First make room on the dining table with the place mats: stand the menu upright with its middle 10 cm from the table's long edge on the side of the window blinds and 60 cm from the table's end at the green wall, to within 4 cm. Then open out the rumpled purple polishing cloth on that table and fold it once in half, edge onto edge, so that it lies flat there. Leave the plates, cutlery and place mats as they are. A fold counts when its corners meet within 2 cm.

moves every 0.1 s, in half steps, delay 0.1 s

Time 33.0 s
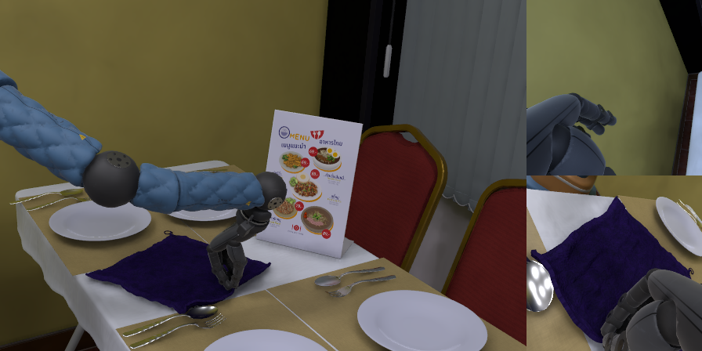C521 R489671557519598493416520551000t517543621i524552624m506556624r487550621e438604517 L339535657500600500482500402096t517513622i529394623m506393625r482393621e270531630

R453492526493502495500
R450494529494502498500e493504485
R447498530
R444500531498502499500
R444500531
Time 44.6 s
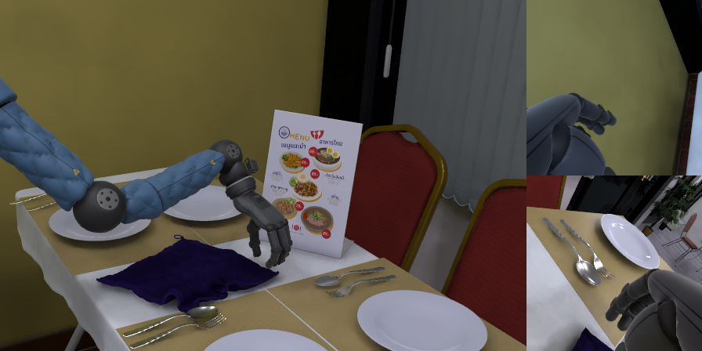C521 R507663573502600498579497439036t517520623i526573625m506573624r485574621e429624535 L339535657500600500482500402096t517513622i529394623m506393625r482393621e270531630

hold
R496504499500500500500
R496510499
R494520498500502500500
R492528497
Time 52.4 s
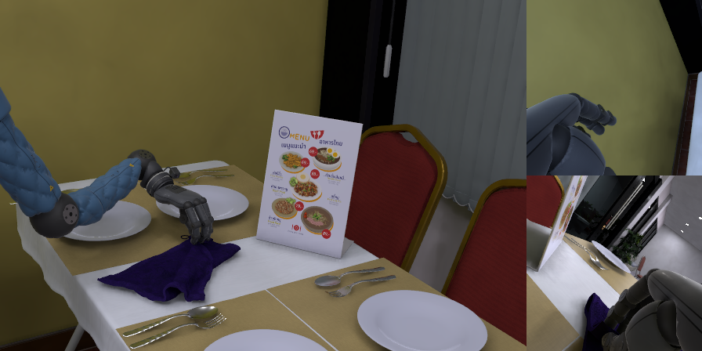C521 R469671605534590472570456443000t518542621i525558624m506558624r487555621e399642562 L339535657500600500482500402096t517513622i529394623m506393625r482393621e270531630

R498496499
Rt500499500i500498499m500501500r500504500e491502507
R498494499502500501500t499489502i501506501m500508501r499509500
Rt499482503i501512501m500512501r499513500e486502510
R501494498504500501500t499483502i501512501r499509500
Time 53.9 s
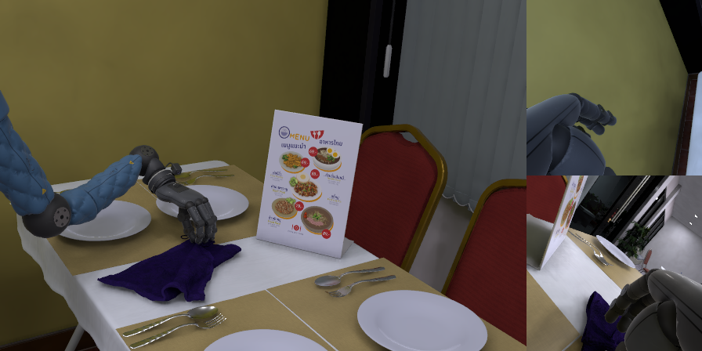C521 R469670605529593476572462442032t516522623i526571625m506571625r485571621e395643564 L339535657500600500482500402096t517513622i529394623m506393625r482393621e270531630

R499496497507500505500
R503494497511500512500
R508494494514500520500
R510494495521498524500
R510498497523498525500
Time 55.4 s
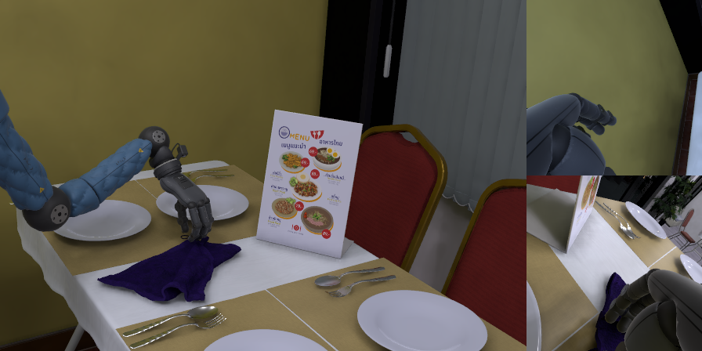C521 R464670612503600498578497438032t516522623i526571625m506571625r485571621e394642569 L339535657500600500482500402096t517513622i529394623m506393625r482393621e270531630

R476502515
R481502510
R487498506
R492486504
R496474499500498500500
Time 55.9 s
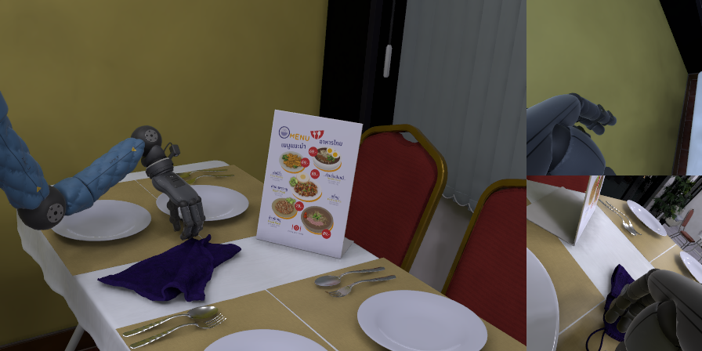C521 R460671615503600498578496438032t516522623i526571625m506571625r485571621e391642571 L339535657500600500482500402096t517513622i529394623m506393625r482393621e270531630

R503462491500492500500
R509454480501486503500
R517452464503476503500
R522454457503470503500e514508465
R520464460501474503500e503506480
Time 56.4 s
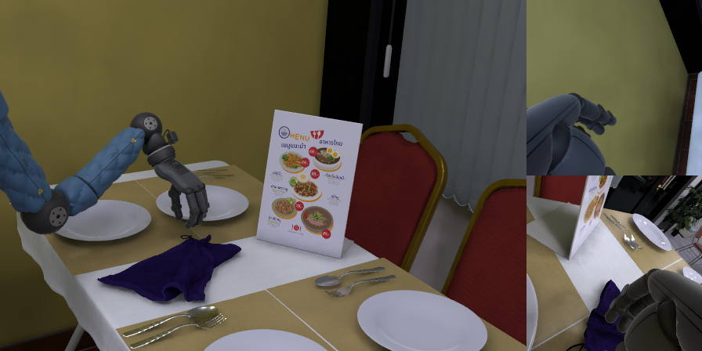C521 R462661610501600500586499449032t516522623i526571625m506571625r485571621e393642567 L339535657500600500482500402096t517513622i529394623m506393625r482393621e270531630

R512474472501480503500e501504490
R503486484
hold
hold
R498496499
R498496499500498500500
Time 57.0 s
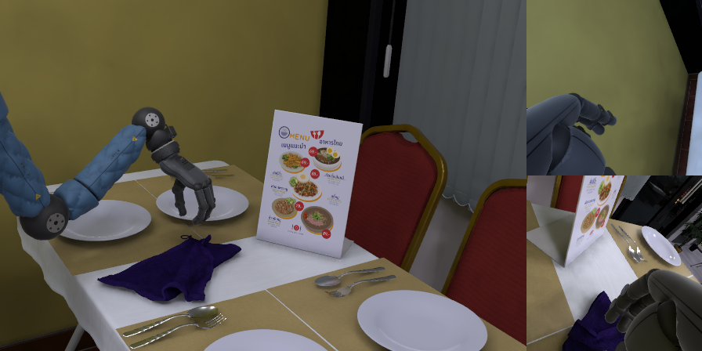C521 R465656605500600501592500460032t516522623i526571625m506571625r485571621e394644563 L339535657500600500482500402096t517513622i529394623m506393625r482393621e270531630

R499498496500494500500
R500498489500490500500
R500498481500484500500
R502498475500478500500
R504498470500470500500
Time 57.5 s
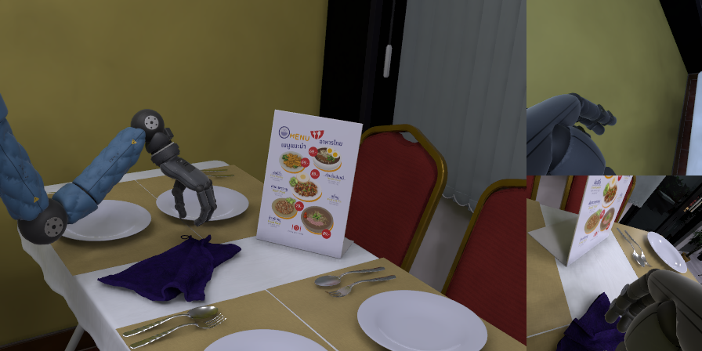C521 R465657603500600500595500469032t516522623i526571625m506571625r485571621e394645560 L339535657500600500482500402096t517513622i529394623m506393625r482393621e270531630

R506498466501466498500
R504500465501464498500
R504500465500466500500
R504498465500466500500
R504498463500464500500
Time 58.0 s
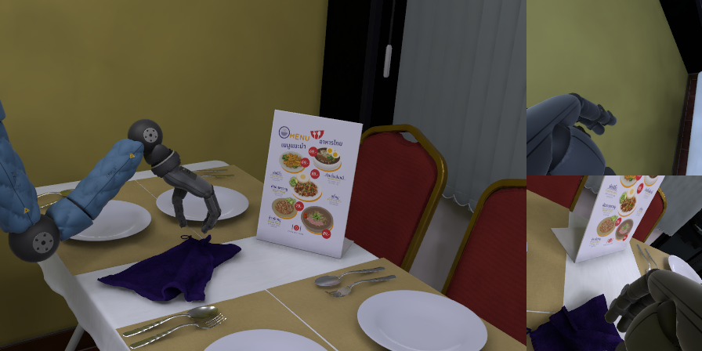C521 R467657594500600500600500501032t516522623i526571625m506571625r485571621e395647546 L339535657500600500482500402096t517513622i529394623m506393625r482393621e270531630

R504500463500462500500
R504500463502462501500
R504500463502464501500
R504498465500466500500
R504498465501466498500
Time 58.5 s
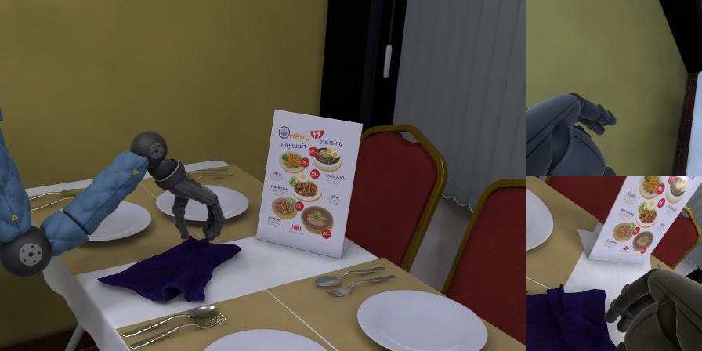C521 R469658584499600500593500536032t516522623i526571625m506571625r485571621e395646531 L339535657500600500482500402096t517513622i529394623m506393625r482393621e270531630

R506500466501464498500
R506500466500466500500
R504500465500466500500
R504500463502464501500
R504498463502464501500
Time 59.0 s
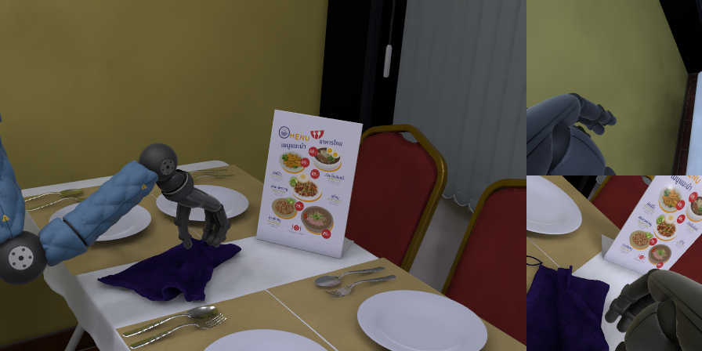C521 R470658575500600500576500565032t516522623i526571625m506571625r485571621e397642517 L339535657500600500482500402096t517513622i529394623m506393625r482393621e270531630

R504498463500464500500
R504500463500464500500
R504500465500464500500
R504498465500466500500
R504498465500466500500
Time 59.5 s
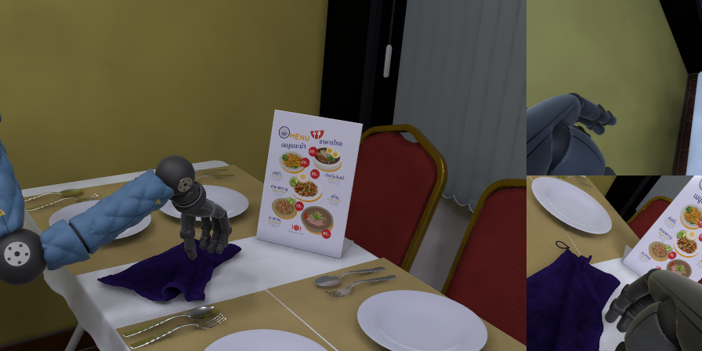C521 R472659566500600500550500587032t516522623i526571625m506571625r485571621e401636507 L339535657500600500482500402096t517513622i529394623m506393625r482393621e270531630

R504500465501464498500
R506500466501464498500
R505498468500466500500
R501498473500464500500
R502500477500464500500
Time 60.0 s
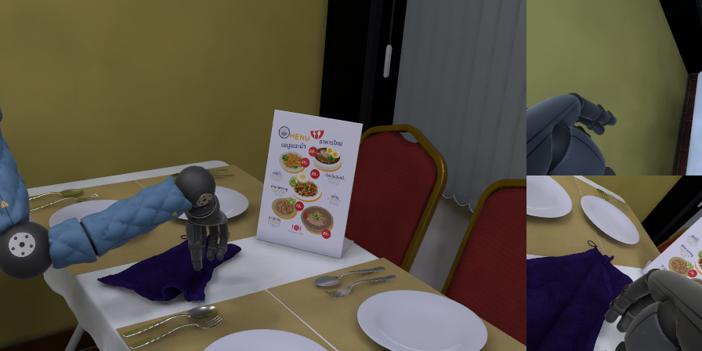C521 R474659557500600500519500598032t516522623i526571625m506571625r485571621e406630501 L339535657500600500482500402096t517513622i529394623m506393625r482393621e270531630

R502500482500464500500
R501498485500466500500
R500498489500466500500
R500500489500464500500
R500500487500462500500
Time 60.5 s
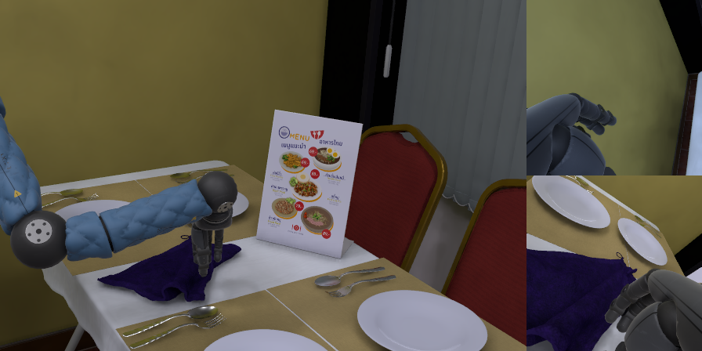C521 R475660553500600500485500599032t516522623i526571625m506571625r485571621e413625500 L339535657500600500482500402096t517513622i529394623m506393625r482393621e270531630

R500500487500462500500
R500498487500464500500
R500498487500466500500
R498498489501466498500
R498498489501464498500e528472506
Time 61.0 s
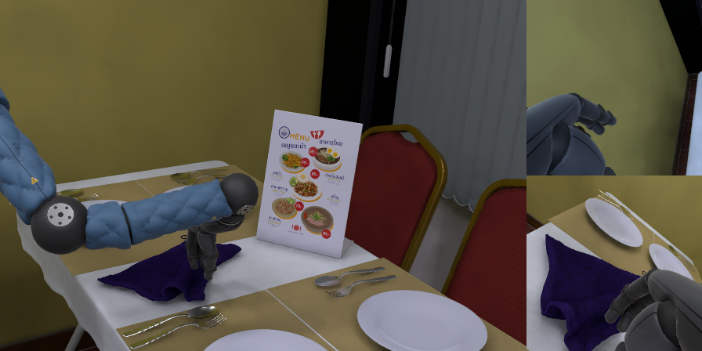C521 R475661550500600501452499588032t516522623i526571625m506571625r485571621e421619502 L339535657500600500482500402096t517513622i529394623m506393625r482393621e270531630

R500498489500468500500e530464500
R501498490498474499500e525470502
R500498494498482499500e518480504
R498498495500488500500
hold
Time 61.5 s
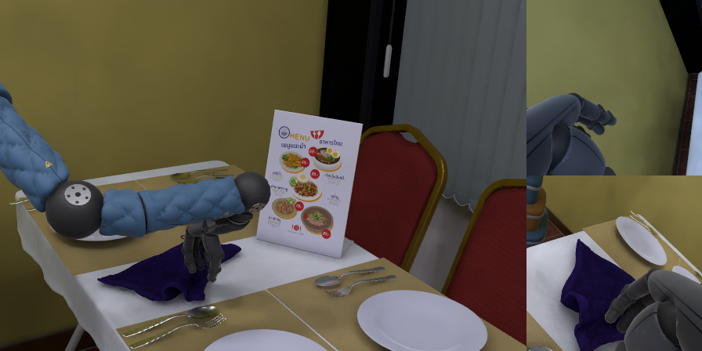C521 R476661548500600500432500573032t516522623i526571625m506571625r485571621e427612502 L339535657500600500482500402096t517513622i529394623m506393625r482393621e270531630

hold
R498496499
hold
R498498499500498500500
R496504499502496501500
R494512498504492501500
R493526495503488503500
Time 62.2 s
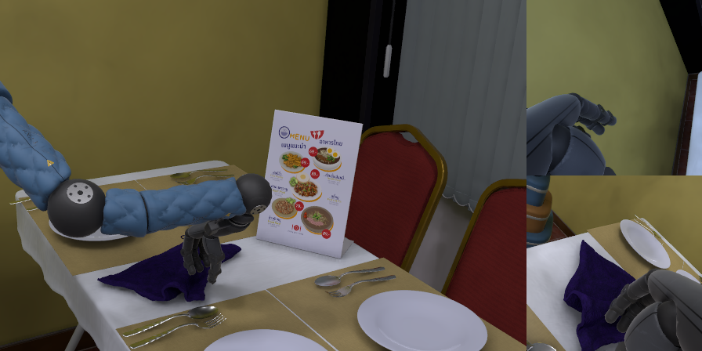C521 R475662548499600501429499571032t516522623i526571625m506571625r485571621e427612503 L339535657500600500482500402096t517513622i529394623m506393625r482393621e270531630

R493536495503484503500
R494538498503486503500
R494536498503490503500
R497524497502494501500
R497514497
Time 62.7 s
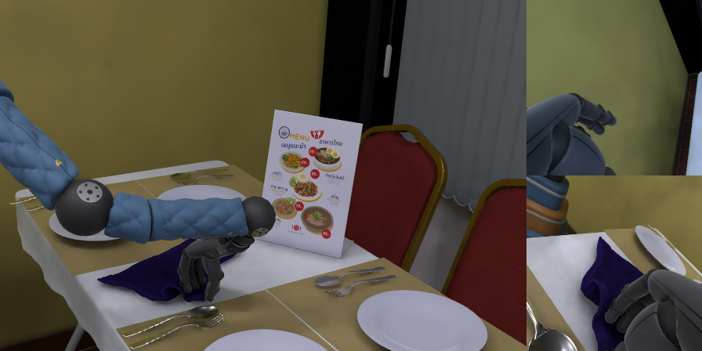C521 R474672548496600503422494562032t516522623i526571625m506571625r485571621e429613508 L339535657500600500482500402096t517513622i529394623m506393625r482393621e270531630

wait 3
R498498499
Rt501500500
hold
hold
R496500499t500502500i500497500m500497500r500497500
Rt500504500i500495500m500495500r500495500
hold
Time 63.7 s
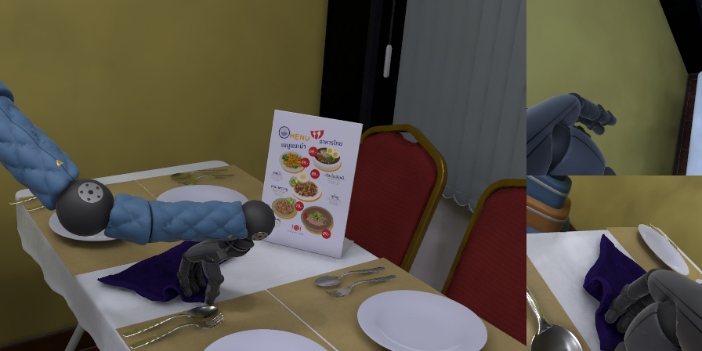C521 R474674548496600503421495562032t517522623i526570625m506570625r485571621e429614508 L339535657500600500482500402096t517513622i529394623m506393625r482393621e270531630

Rt500505500r500497500
R498498499t500502500r500498500
Rt501505499i500497499m500499499r501494500
Rt501509498i500494499m500497499r501494500
R496500499t501514497i499493498m500496499
